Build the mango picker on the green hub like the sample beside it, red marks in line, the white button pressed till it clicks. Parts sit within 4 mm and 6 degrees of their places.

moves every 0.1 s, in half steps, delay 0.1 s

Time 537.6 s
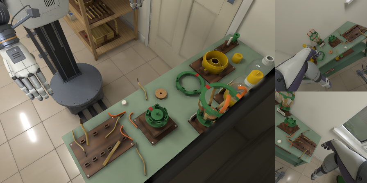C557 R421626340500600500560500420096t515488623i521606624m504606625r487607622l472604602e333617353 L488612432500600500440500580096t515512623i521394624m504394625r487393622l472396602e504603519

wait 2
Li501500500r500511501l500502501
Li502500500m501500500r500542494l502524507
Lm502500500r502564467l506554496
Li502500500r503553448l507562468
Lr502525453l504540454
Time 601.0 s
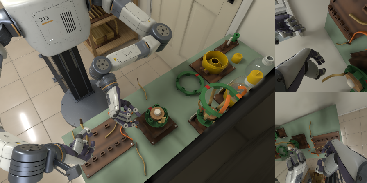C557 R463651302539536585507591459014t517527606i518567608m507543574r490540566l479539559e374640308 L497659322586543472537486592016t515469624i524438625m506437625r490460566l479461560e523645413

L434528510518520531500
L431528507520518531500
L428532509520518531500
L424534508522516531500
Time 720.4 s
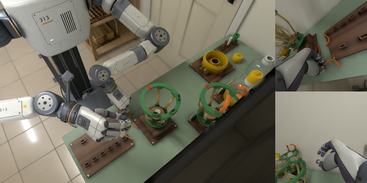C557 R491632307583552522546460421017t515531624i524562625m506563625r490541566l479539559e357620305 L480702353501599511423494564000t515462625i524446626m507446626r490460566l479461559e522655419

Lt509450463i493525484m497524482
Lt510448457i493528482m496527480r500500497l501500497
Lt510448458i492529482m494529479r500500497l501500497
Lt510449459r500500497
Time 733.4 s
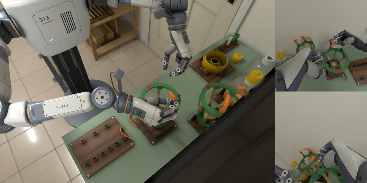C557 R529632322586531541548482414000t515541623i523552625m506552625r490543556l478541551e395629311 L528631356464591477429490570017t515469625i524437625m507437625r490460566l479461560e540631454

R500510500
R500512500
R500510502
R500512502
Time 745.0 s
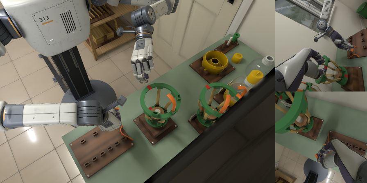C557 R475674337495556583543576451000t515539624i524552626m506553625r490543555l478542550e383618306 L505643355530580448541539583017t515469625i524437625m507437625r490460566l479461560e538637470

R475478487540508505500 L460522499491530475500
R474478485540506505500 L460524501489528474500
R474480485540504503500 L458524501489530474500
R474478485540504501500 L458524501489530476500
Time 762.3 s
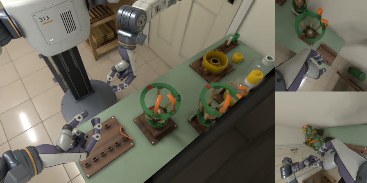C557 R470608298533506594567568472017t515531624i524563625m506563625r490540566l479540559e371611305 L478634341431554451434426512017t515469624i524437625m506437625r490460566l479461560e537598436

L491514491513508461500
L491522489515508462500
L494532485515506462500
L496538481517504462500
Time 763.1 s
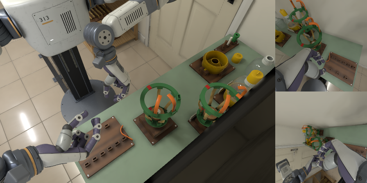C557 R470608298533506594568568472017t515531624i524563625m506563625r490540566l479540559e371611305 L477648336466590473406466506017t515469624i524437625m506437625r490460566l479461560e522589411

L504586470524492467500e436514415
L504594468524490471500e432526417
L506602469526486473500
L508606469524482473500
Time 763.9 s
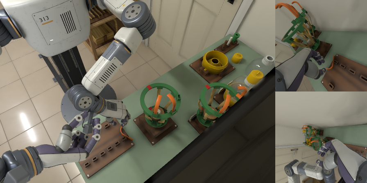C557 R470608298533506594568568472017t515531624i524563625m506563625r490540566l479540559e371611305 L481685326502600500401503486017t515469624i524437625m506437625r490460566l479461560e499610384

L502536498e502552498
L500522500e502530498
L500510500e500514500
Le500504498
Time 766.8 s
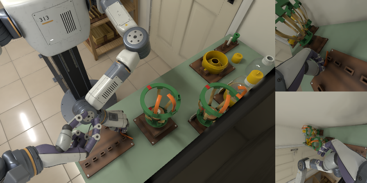C557 R470608298533506594567568472017t515531624i524563625m506563625r490540566l479540559e371611305 L481700326504600502401505485000t515459624i522446625m506447625r490460564l479461557e500628385

Lt507456470i495525487m497523485r500500497l501499497
Lt506461476i496521489m498520487
Lr500500497
Lr500499497l500500498
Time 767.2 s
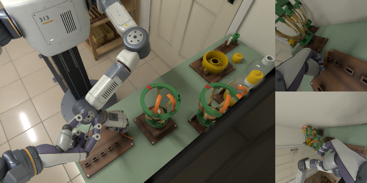C557 R470608298533506594568568472017t515531624i524563625m506563625r490540566l479540559e371611305 L481700326505600502401505485000t515459624i523447625m507447625r490460561l479460555e500628385

hold
L500496500r500499497l500500498
L500488500e505506505
L500472500
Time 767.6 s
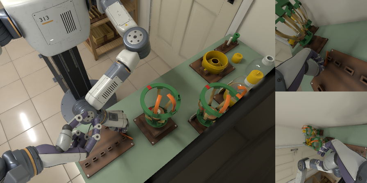C557 R470608298533506594568568472017t515531624i524563625m506563625r490540566l479540559e371611305 L481699326504600501401505486000t515459624i522446625m506447625r490459558l479460552e500628385

L500454502498500502500t506461476r500499499l500499499e512474504
L501428506493500505500e521436507
L500408514489500509500e536418517
L501394522482502514500r499499499l500499499e552412537
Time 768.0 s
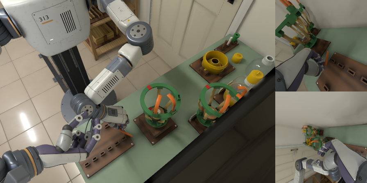C557 R470608298533506594568568472017t515531624i524563625m506563625r490540566l479540559e371611305 L481689326502600499401502485000t515459624i522446625m506447625r490458557l478459551e502623386

R500502502 L501388526478504517500t506458473i496523488m498522486e556408550
R504506502500500502500 L503400525478504517500e552422553
R505514507501498506500 L501420522482502514500t507454468i495525486m498524484
R508534513502496512500 L499438520484502512500t509451463i494528484m497526481r500499500
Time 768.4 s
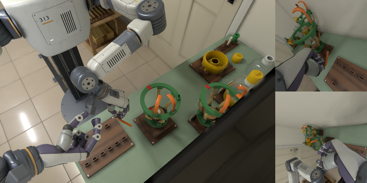C557 R470610299532507594566569472017t515531624i524563625m506563625r490540566l479540559e371612305 L481667331491598483401489488000t515459624i523446625m506447625r489458556l478458551e514604397

R512548518502496518500 L502436518482502512500t507455469i495525486m498524484
R517562524501494522500e518504502 L503418525478500517500t506460475i495521489m498522486r500499499
R519566529501494526500e526502501 L504398533473498523500t505461477i495520490m498521487
R518564531501494524500e524506503 L505390537471496524500
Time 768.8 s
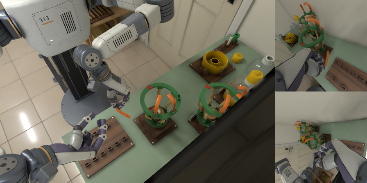C557 R473619302528509595559577475017t515531624i524563625m506563625r490540566l479540559e374613305 L481654334482594471403478491000t515459624i524447625m506447625r490457556l478458551e520600404

R515556526501494522500e526506503 L507396537471494524500t506458474i494521489m498523485
R510542515500496516500 L508406533472492527500t508453468i493522488m498525483
R507528509501498510500 L510414532474488529500t509450462i493524486m497528480
L512432530478486529500
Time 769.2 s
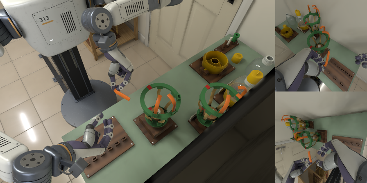C557 R475629307524512596548585477017t515531624i524563625m506563625r490540566l479540559e378614306 L482633341468582452409460492000t514460624i524448625m506447625r490457555l478458550e529594419

R502506502500500502500 L515446526480484530500t508454469i494522488m498525483
L520462519484482532500t506461476i496519490m498522486
L522476515490482533500
L527488513491480535500
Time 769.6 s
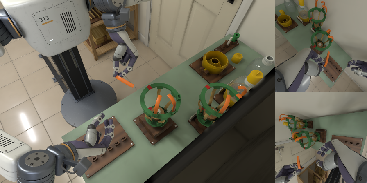C557 R475630307524512596547585477017t515531624i524563625m506563625r490540566l479540559e379614306 L485622345458565437422438488000t514459624i522447625m506447625r490457555l478458550e535597433

L527494511494480533500
L527498509496478534500e516534534
L527500508496478534500t507461477i497521489
L529504508495480536500
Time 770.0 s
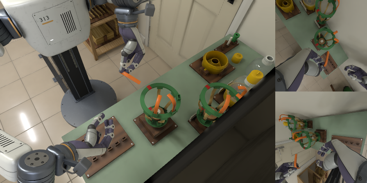C557 R475630307524512596547585477017t515531624i524563625m506563625r490540566l479540559e379614306 L490620347454553428441422480000t514459624i522447625m506447625r490457555l478458550e538603440

L529504508495480536500
L529504510496480534500
L529502510496478534500
L529502510496478534500
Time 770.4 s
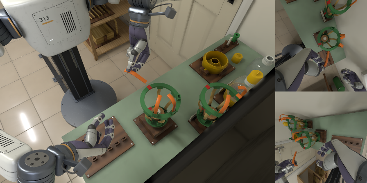C557 R475630307524512596547585477017t515531624i524563625m506563625r490540566l479540559e379614306 L495621348454541421461411476000t514459624i522447625m506447625r490457555l478458550e540608446

L529502510496480534500
L529504508498480534500
L531504508498478534500
L531504508498478534500
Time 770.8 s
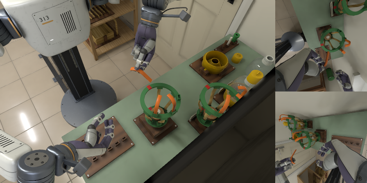C557 R475630307524512596547585477017t515531624i524563625m506563625r490540566l479540559e379614306 L501621350458529414487404475000t514459624i522447625m506447625r490457555l478458550e541613455

L531506508496478534500
L534506504498476534500
L538508501498476532500t506461477i496520490
L541510493500476532500
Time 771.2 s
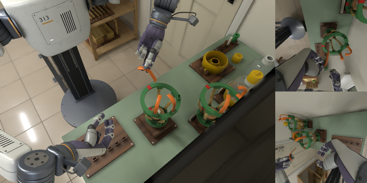C557 R475630307524512596547585477017t515531624i524563625m506563625r490540566l479540559e379614306 L508621351467518408514404476000t514459624i522447625m506447625r490457555l478458550e541617462

L544512487500476532500
L549512482500476532500i495518491
L553510477498474530500
L560502471498474530500
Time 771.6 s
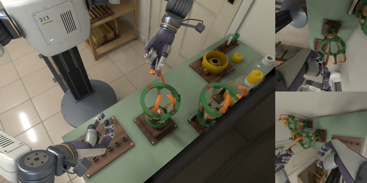C557 R475630307524512596547585477017t515531624i524563625m506563625r490540566l479540559e379614306 L518623348479512403538410480000t514460624i524448625m506447625r490457555l478458550e541620465

L561496467496474528500t506460476i495516492m498523485
L557496467495476524500
L548504470495480520500t508456471i495520489m498525482
L535510478496486514500t507461477m498521486
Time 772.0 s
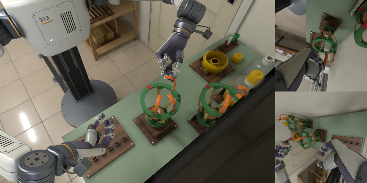C557 R475630307524512596547585477017t515531624i524563625m506563625r490540566l479540559e379614306 L530623341494507400556418491000t514459624i519446625m506448625r490457555l478458550e541622463

L520516486497490508500t506461477i498523488
L509516495499494504500i497521489
L502514498
L500508500i496518491e500498502
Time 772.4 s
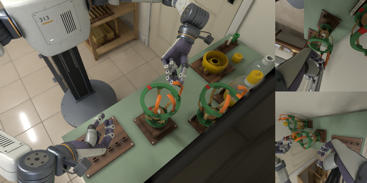C557 R475630307524512596547585477017t515531624i524563625m506563625r490540566l479540559e379614306 L534626339500506400561421495000t514460624i523447625m507448625r490457555l478458550e541624462

L500504500e500496502
Le500496500
Li496520490
hold
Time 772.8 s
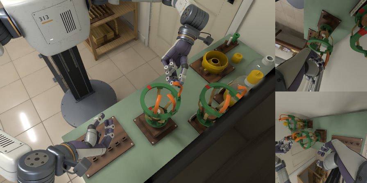C557 R475630307524512596547585478017t515531624i524563625m506563625r490540566l479540559e379614306 L534626339500506400561421495000t514460624i522447625m506448625r490457555l478458550e541624462

L500500500
L500502500500500498500i495517491m498522485
L500504500501500496500t506460476i495516492
L500506500501502494500
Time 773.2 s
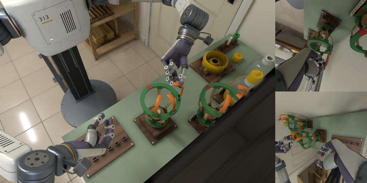C557 R475630307524512596547585478017t515531624i524563625m506563625r490540566l479540559e379614306 L534627339500506400560420495000t514460624i524448625m506447625r490457555l478458550e541624462

L500506500
L500508500
L500510500500500498500i496518491
L500510500
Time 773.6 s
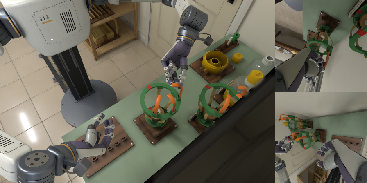C557 R475630307524512596547585478017t515531624i524563625m506563625r490540566l479540559e379614306 L534628339499507400559419494000t514460624i523448625m506447625r490457555l478458550e541624462

L500510500
L500512500
L500514500
L500514500
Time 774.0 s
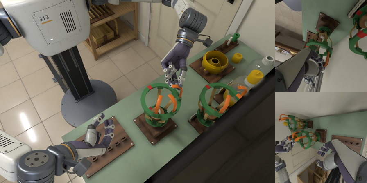C557 R475630307524512596547585477017t515531624i524563625m506563625r490540566l479540559e379614306 L534630339499506400558419494000t514460624i523448625m506447625r490457555l478458550e541624463

L500512500
L500508500
L500506500
hold
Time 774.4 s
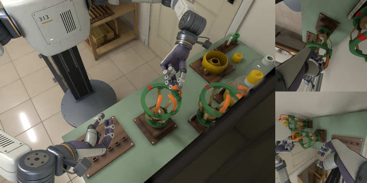C557 R475630307524512596547585477017t515531624i524563625m506563625r490540566l479540559e379614306 L534632339499507400558419494000t514460624i523448625m506447625r490457555l478458550e541625463

hold
hold
Lt503478491i498509496m499512493
Lt501500500i500501500m500501500
Lt500502500i500498500m500498500
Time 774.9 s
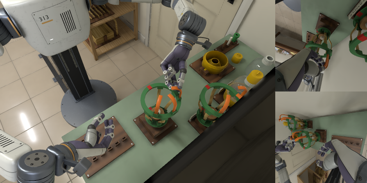C557 R475630307524512596547585477017t515531624i524563625m506563625r490540566l479540559e379614306 L534633339499507400558419494000t514461624i523447625m505447625r490457555l478458550e541625463

Lt500503500i500496500m501496500
Lt500506500i500491500m500491500r500501502l500501501
Lt500507500i501491500m501491500r501504504l501502505
Lt501505500m501494500r500501505l500501504
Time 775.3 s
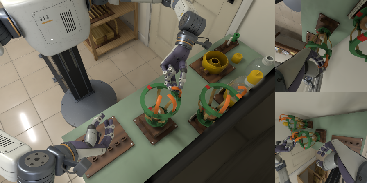C557 R475630307524512596547585478017t515531624i524563625m506563625r490540566l479540559e379614306 L534633339499507400558419494013t514467625i523440625m506439625r490458557l478459552e541625463

Lt501502500i501498500m500499500r500501503l501502504
Lt501500500r500500506l501501504
Lm500501500l501501504
Ll500500504
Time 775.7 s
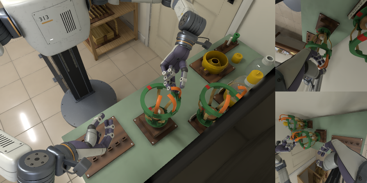C557 R475630307524512596547585478017t515531624i524563625m506563625r490540566l479540559e379614306 L534633339499507400558419494016t515469625i524437625m506438625r490460564l479461558e541625463

Lr500500502l500500502
L500500502
L499500506
L498496512
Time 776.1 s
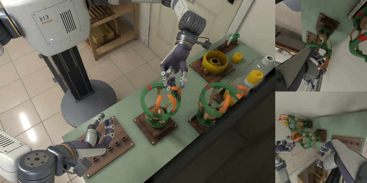C557 R475630307524512596547585478017t515531624i524563625m506563625r490540566l479540559e379614306 L534633339499507400558419494016t515469625i524437625m506438625r490460566l479461559e541625463

L500492518
L503484527
L505474537
L512462548
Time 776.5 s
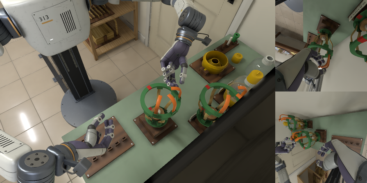C557 R475630307524512596547585478017t515531624i524563625m506563625r490540566l479540559e379614306 L534630343499507400558419494016t515469625i524437625m506438625r490460566l479461560e540625466

L522452561
L529450570
L531456575
L528468562
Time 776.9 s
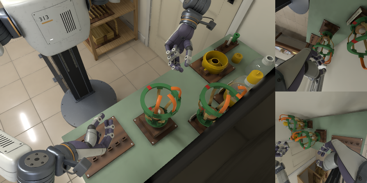C557 R475630307524512596547585478017t515531624i524563625m506563625r490540566l479540559e379614306 L539620357499507400558419494016t515469625i524437625m506438625r490460566l479461560e539621479

L520480545
R500500500 L513488526
hold
hold
